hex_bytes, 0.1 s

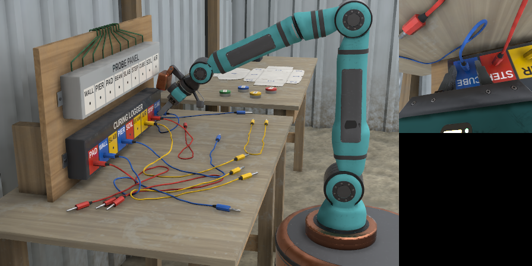R -142 559 2071, -67 72 18, -26 0 -97, 44. Camera 637, 0 30 95, 100 1 0

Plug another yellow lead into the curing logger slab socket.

8037F47988277E882A9A4
